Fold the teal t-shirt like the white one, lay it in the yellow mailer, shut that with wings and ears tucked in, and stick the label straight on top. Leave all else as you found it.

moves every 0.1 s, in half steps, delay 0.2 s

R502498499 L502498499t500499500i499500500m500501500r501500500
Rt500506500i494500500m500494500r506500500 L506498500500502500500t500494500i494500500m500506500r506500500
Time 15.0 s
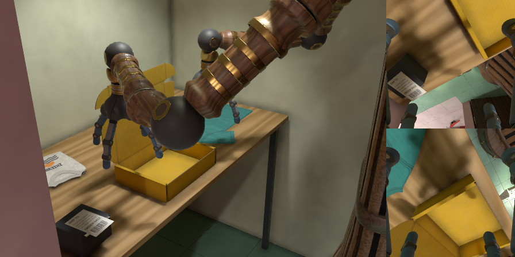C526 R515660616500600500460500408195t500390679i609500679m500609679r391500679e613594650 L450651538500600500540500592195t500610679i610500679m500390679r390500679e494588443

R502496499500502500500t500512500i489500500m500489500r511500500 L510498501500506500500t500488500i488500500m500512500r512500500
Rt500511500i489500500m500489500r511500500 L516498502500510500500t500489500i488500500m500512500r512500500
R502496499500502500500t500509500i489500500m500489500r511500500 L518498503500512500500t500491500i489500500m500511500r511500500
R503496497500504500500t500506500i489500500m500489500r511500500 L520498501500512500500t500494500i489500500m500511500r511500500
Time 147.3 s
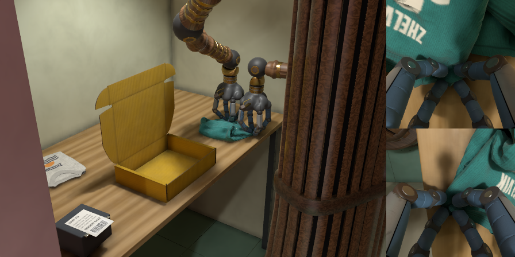C526 R564700664499600501481499598023t500477676i517500674m500519675r480500675e658619617 L540701697500600500402499481023t500521675i520500675m500478676r478500676e497578618

Rt500495502i512500505m500510503r492500503
Rt500494501i516500505m500512503r492500501 Li505500503r498500501
R499500498t500495501i518499506m500513503r494500501 L499498498
R499500498i518499505m500510502
Ri516499505m500507502
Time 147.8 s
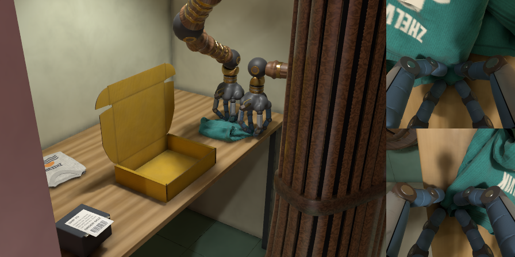C526 R564700664499600501481499598037t500471679i522501675m500528678r472500678e658619617 L540701697499600500402499481027t500522676i521500676m500476677r476500677e497578618

Ri515499505m500501500
Ri513499505m500498500 L499502496
Ri512499505m500496499
R499498498i511499505 L499498496r499500501
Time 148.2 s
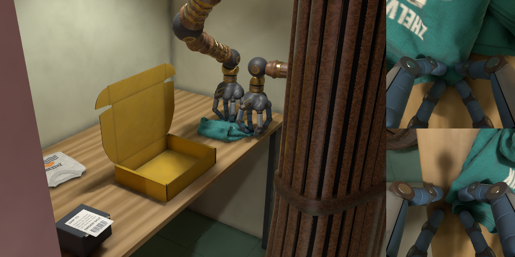C526 R564700664499600501481499598045t500469679i531500677m500534679r470500679e658619617 L540701697499600500402499481030t500525677i523500677m500475678r475500678e497577618

R499490498502500501500i511499505 L498488493502500501500i504500502m500499501
R497482495i509499505 L496478493504500501500
R497474495504500501500i505499503m500499500 L494472492504500501500
R497466497504500501500i500500501 L494468492504500501500
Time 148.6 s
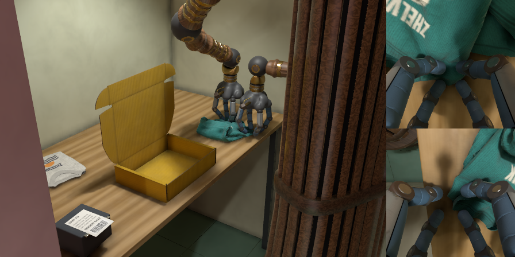C526 R564698664498600501481498598042t500469679i539499682m500531679r470500679e659619617 L540698697499600501402499481032t500526678i526500678m500474678r474500679e493577617

R496462499506500502500i493501497 L492464492504500501500t500505501i504500500m500496500r496500500
R492462498506502502500i491501496 L490462491504500501500i504500500
R493460496504502501500i492501496 L488462490504500501500e469480498
R491458495503500503500i495500498 L488462490504502501500t500501500
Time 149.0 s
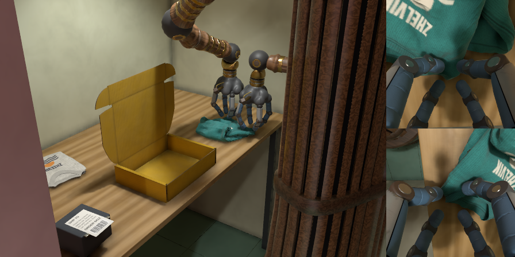C526 R563691664497600505481495598042t500469679i537500682m500531679r470500679e660618618 L538692696498600504402499481037t500528679i528500679m500472678r472500679e488575616

R490456497505500504500 L486460490503502503500
R490456497506500502500 L484460489503500503500
R491456495506500502500e489504495 L484460489506500502500
R489458495506502502500 L480460488506500502500
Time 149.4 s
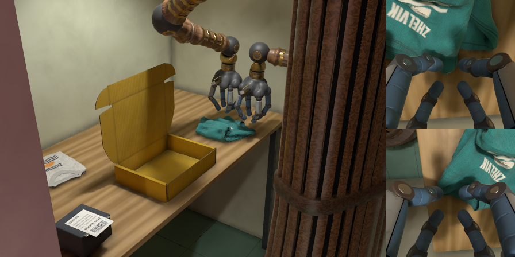C526 R561682664495600508482491598042t500469679i531500679m500531679r470500679e661618618 L536684694496600507402498482041t500530679i530500679m500470678r470500679e480571614

R487458496505502504500 L478460488504500501500
R488460497505500504500 L480464488504500501500
R488462499506500502500 L480466490503500503500
R488466497506500502500 L480468490503500503500
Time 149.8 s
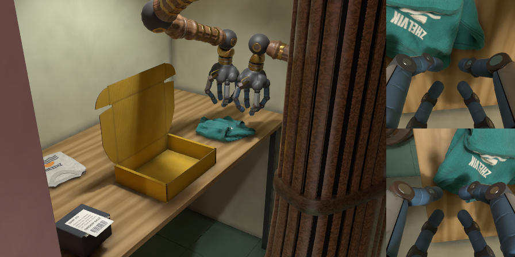C526 R558672664493599513483486598042t500469679i531500679m500531679r470500679e660618618 L531674692495599512402497482041t500530679i530500679m500470678r470500679e470567610

R488468497 L482470491504500501500e477482494
R490470497504500501500 L484476491
R491474495504500501500 L486478492502500501500
R494482498 L488484492
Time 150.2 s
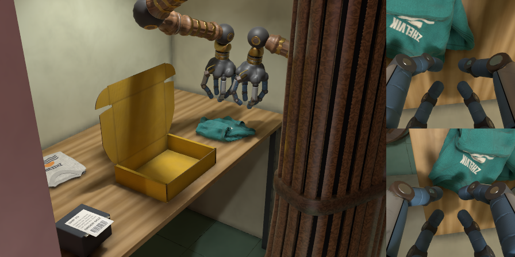C526 R556665664492598516483483597042t500469679i531500679m500531679r470500679e657619617 L527668691494599514402497482041t500530679i530500679m500470678r470500679e464563608

R499490498
hold
L502498499
R501500498
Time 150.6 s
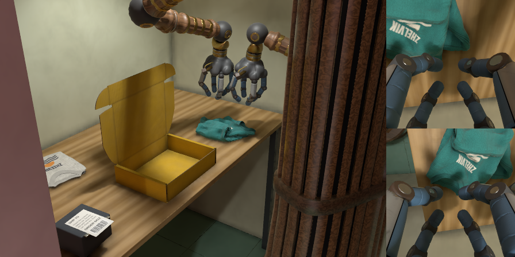C526 R555662664491598516483482597042t500469679i531500679m500531679r470500679e656619617 L525666690494599515402497482041t500530679i530500679m500470678r470500679e462562607

hold
R501500498t500498500i502500500m500502500r497500500 L501500498t500502500i503500500m500497500r497500500
R503510497 L508506500
R507520496498500499500 L517516505498500499500t500502500r498500500
R509528496496500499500 L525522507496500499500i501500500
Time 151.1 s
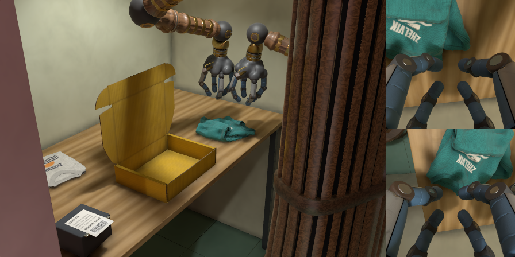C526 R555662664491598516483482597042t500469679i531500679m500531679r470500679e656619617 L525666690494599515402497482042t500531679i531500679m500469678r469500679e462562607

R509534496494500498500 L526526509496500499500
R512540495495500496500 L528530510496500499500
R512542495495500496500e500502494 L527536507497500497500
R509546496494500498500 L527540507495500496500
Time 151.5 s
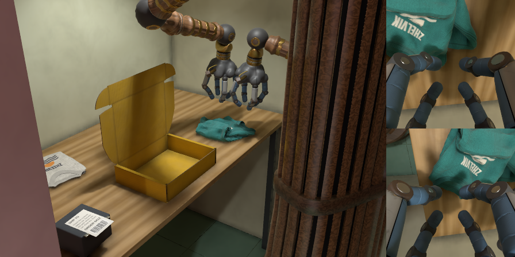C526 R557670663493599513483486597046t500467679i533500679m500533679r467500679e658619618 L530672692494599512402497482046t500533679i533500679m500467679r467500679e470566611

R507548496492500498500 L523540508495500496500
R507548496493500496500 L519542505495500496500e541516517
R507546496493500496500 L515542504496500499500
R505546495495500496500 L512542503496500499500
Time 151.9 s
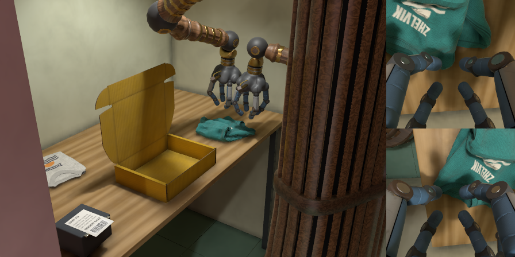C526 R558679663495599509482490598046t500467679i533500679m500533679r467500679e659619617 L535680694497600508402498482046t500533679i533500679m500467679r467500679e477570614

R503544497495500496500 L510542503497500497500
R503540497494500498500 L506540500497500497500
R502538499494500498500 L504538499496500499500
R502534499497500497500 L504534499496500499500
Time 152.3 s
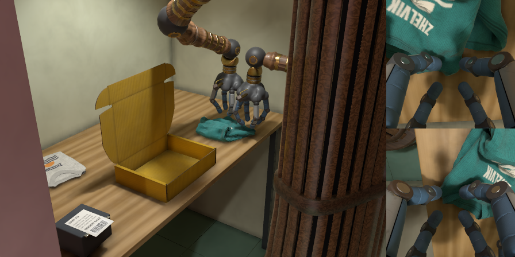C526 R560691662498600503482496598046t500467679i533500679m500533679r467500679e656620616 L539691695498600503402499482046t500533679i533500679m500467679r467500679e487574616

R501526496 L502528499
R501514496498500499500 L501514498
L499504498501500498500
L499498498
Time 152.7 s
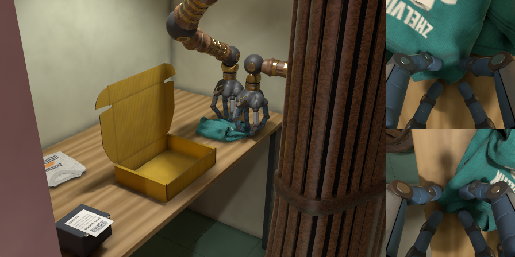C526 R560698662499600501482499598046t500467679i533500679m500533679r467500679e654620616 L539698695499600500402499482046t500533679i533500679m500467679r467500679e492577617

hold
hold
R501500498 L501500498
L501502498
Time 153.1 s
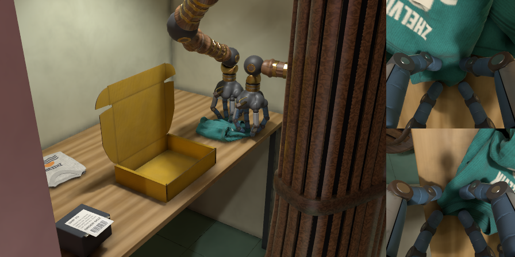C526 R560698662499600500482500598046t500467679i533500679m500533679r467500679e654620616 L539698695500600501402500482046t500533679i533500679m500467679r467500679e492577616

R499502498 L501504498
L499504498
L499504498
R501500496 L499504498
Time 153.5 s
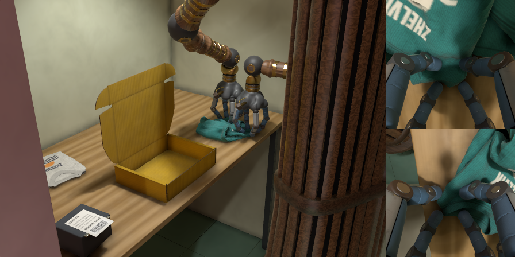C526 R560698662499600500482500598046t500467679i532500679m500533679r467500679e654620616 L539699695500600500402500482046t500533679i533500679m500467679r467500679e493578616

R501502496 L499504498
R501502498i501500501
L501502498
hold
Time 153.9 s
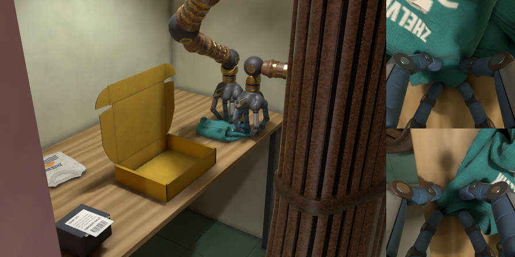C526 R560699662499600500482500598046t500467679i532500679m500533679r467500679e654620616 L539700695500600500402500482046t500532679i533500678m500467679r467500679e494578616

R501502498 L499504498i500500501
Ri501500500
R501502498 L501502496t500501501
hold
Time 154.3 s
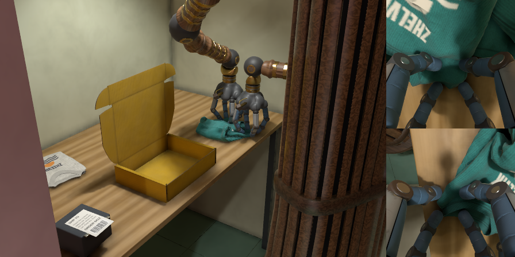C526 R560699662499600500482500598046t500467679i532500679m500533679r467500679e654620616 L539700695500600500402500482046t500532679i532500679m500467679r467500679e494578616

Li501500501
Lt500502500
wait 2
Rt500502500i499499501m500498500r502500500 Lt500499500i499500500m500501500r502500500
R501502498t500504499i495500499m500494498r506500498 L499504498t500497499i495500498m500505498r505500498
Rt500501500i499500500m500498500r502500500 Lt500489495i482500492m500517492r518500492
Rt500504499i494500498m500494498r506500498 Lt500481491i472500485m500528486r528500485
Rt500499501i501500501m500501501r499500501 Lt500482491i474500486m500525487r525500486
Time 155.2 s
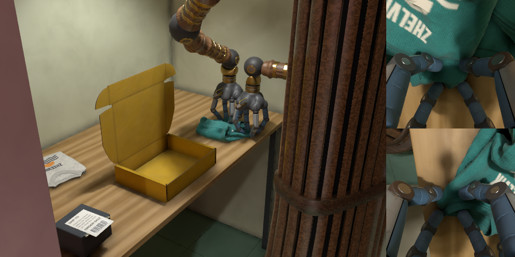C526 R560699662499600500482500598039t500470678i530500678m500529678r471500678e654620616 L539700695500600500402500482038t500529677i527500677m500472676r473500677e494578616

R501502498 L501500498t500490496i485500492m500513494r513500493
Rt500498501i502499502m500503501 L501502498t500499501i492499497m499504499r504499499
Ri502498501m500501500 Lt500503503i498499501m499499502r499499502
R501502496i503498502 Lt500505503i501499502m499496503r497499503
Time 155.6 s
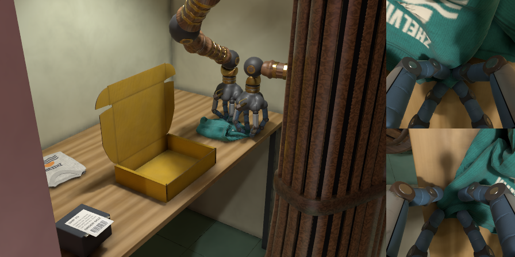C526 R560699662499600500482500598041t500470679i529501678m500530679r470500679e654620616 L539701695500600500402500482013t500517672i516501672m501485671r486501671e494579616

L499504498t500505503i502499502m500495503r495499503
Lt500504503i503499502m500495503r495499503
R501504498i503498502 Lt500505503i504499503m500495503r495499503
Rt500502500i500498501m500498500r502500500 L499504498i505499503m500496503
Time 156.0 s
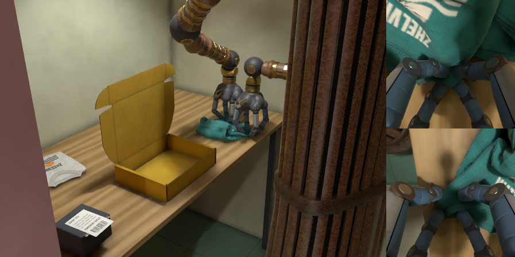C526 R560699662499600500482500598041t500469679i529501678m500530679r470500679e654620616 L539701695500600501402500482020t500520674i518501674m500481674r482501674e494579616

Rt500504498i497499499m500496498r505500498 Lt500505503i505500503m500496502r496500502
R501502498t500502500i499499501m500499501r502500500 Li507500503m500496502r496500502
Rt500502499i498499499m500498499r503500499 Lt500502502i501500501m500501500r501500500
Rt500510496i486499494m500486494r514500494 Lt500498499i495500498m500507497r508500496
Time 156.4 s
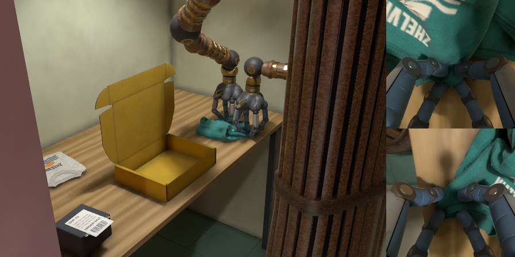C526 R560699662499600500482500598036t500472678i528501678m500528678r473500678e654620616 L539701696500600501402500482026t500522676i520500676m500477677r477500677e494579616

Rt500502500i498499500m500498500r501500500 Lt500495498i490500496m500512495r514500494
Rt500506497i490499495m500490495r510500495 L499504496t500497499i492500497m500509496r510500496
R501500496t500511494i483500491m500482491r517500491 Li495500498m500505498r505500498
Rt500515492i480500489m500478488r521500488 Lt500501501i498500500m500501500r501500500
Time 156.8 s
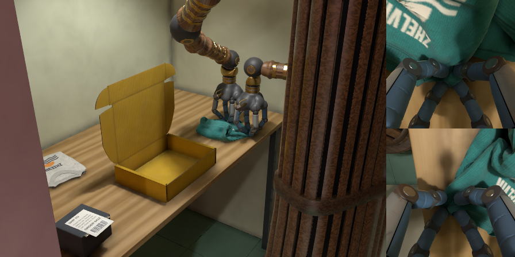C526 R560700662499600500482500598025t500477677i521500676m500522676r479500676e654620616 L539701696500600500402500482017t500519675i517500675m500482675r483500675e494579616

R501502498t500509496i487500494m500487493r513500493 L499504496t500502502i500500501m500499501r499500501
Rt500501501i494501498m500495498r506501498 Lt500503502i502500501m500497501r497500501
Rt500496503i499502501m500499501r501502501 Lt500504503i502500502m500497502r497500502
R499500498t500495504i502501502m500502502r498502502 Li503500502m500497502r497500502
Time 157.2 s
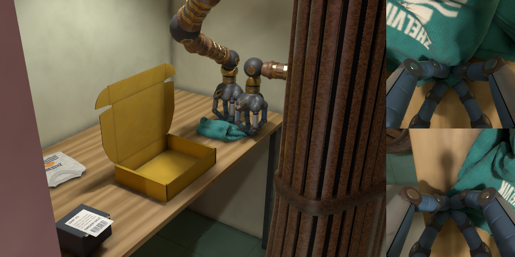C526 R560700662500600500482500598005t500488672i512499672m500512672r488498672e654620616 L539701695500600501402500482018t500519676i517500675m500481676r482500676e494579616

R499502498t500495503i504501502m500503502r497502502 Lm500497502
Rt500496503i505501503m500504503r496501503 Lt500504502i503500502
R501500498t500497502i505501503m500505503r495501503 Lr499500500
R501502498t500497502i506500504r495500503 L499504496i504500502
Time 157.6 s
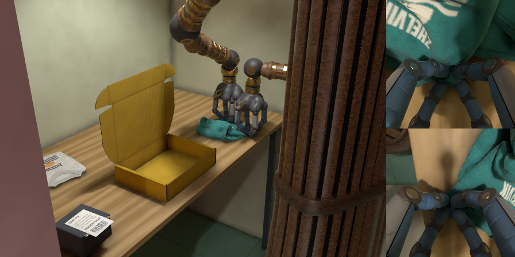C526 R560700662500600500482500598013t500483676i514500674m500515674r486500674e654620616 L539701696500600501402500482021t500519676i518500676m500479677r479500678e494579616

Rm500504502
Lt500504502m500498501
Rm500504502 L499506496r499500501
Ri505500503m500504502r499500501 Lt500503502i502500502m500500501r501500500
Rt500499501i506500503m500504502r498500501 Lt500500501i498500500m500504499r505500498
R499504498i505500504m500503503 L499504496t500496498i492500496m500510495r511500494
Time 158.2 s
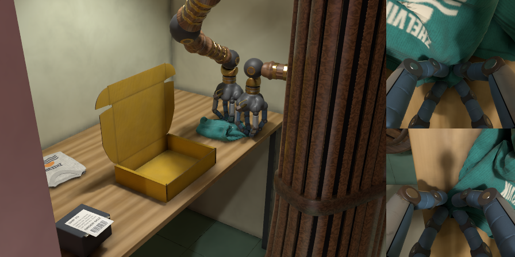C526 R560701662499600500482500598019t500479678i516500675m500518676r481500677e654620616 L539701696500600501402500482023t500520676i518500676m500478678r478500678e494579616

Rt500503499i501500501m500499500r504500498 Lt500489495i483500491m500519489r520500489
Rt500508496i495500498m500493497r511500495 Lt500486492i478500487m500523486r523500486
R501502498t500509496i493500497m500490495r513500494 L501504496i480499488m500519488
Rt500505497i496500498m501493496r508500496 Lt500491495i482499490m500517490r517499490
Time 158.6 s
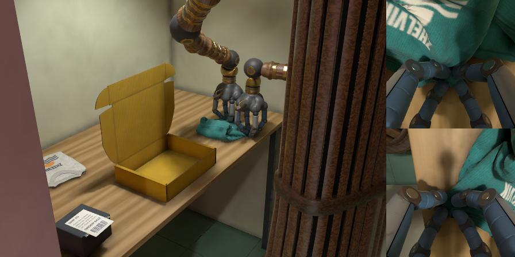C526 R560701662499600500482500598015t500482677i514500675m499517676r483500677e654620616 L539701696500600501402500482011t500515675i514501675m500485675r486501675e494579616

R501502496t500501500i499500500m500497499r503500499 Lt500492496i484499491m500515491r515499491
Rt500498501i502500501m501500500r501500500 Lt500493496i486499491m500514492r514499492
Ri504500502m500502501r499500501 Lt500494497i487499493m500513493r513499493
R501504498t500497502i504500503m500503502r498500502 Li488499494m500511494r512499494
Ri505500503m500503502r497500502 L501506496t500495498i489499495m500510495r510499495
Rt500499501i504500503m500502502r499500501 Lt500493497i487499493m500513493r513499493
Rt500504498i498500500m500496498r506500497 L499504496t500486492i477499485m500523485r523499485
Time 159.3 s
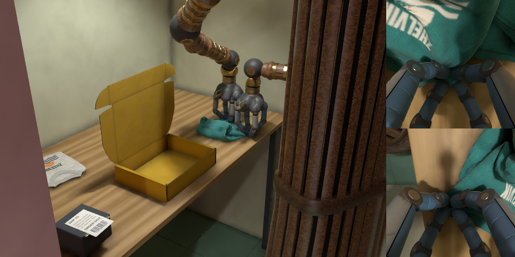C526 R560701662499600500482500598012t500484677i513500674m500515676r485500676e654620616 L539701696500600501402500482011t500516675i514501675m500485675r486501675e494579616

R501502498t500510495i491500495m500489494r513500492 Lt500483489i473499481m500527481r527499481
Rt500516490i481500488m500479486r523500484 Lt500482489i471499480m500528480r528499480
R501504496t500520487i474501481m501472480r529500478 Lt500483489m500528480r528499480
Li471499480
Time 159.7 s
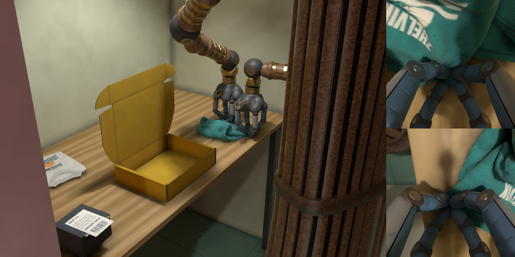C526 R560701662499600500482500598007t500486676i511499673m499513675r487500675e654620616 L539701695500600501402500482009t500514675i513501675m500486675r486501675e494579616

Ri478502484r528499480
R501502498 Lt500483489
L501506498
hold
R501504496r529499479 L501504496
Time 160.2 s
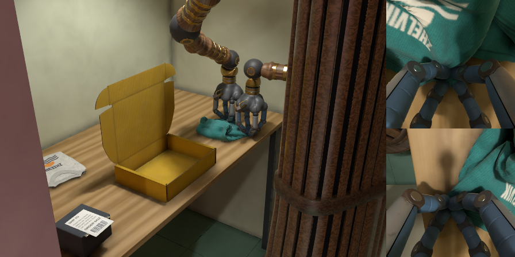C526 R560701662499600500482500598005t500488675i508498672m499512674r487501675e654620616 L539701696500600501402500482009t500514675i513501675m500486675r486501675e494579616

hold
hold
hold
hold
hold
L501506496
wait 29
R499494498502500501500 L499496496
R499484498 L498484493501500502500
R499474498503500503500 L496476493503500503500r528499480
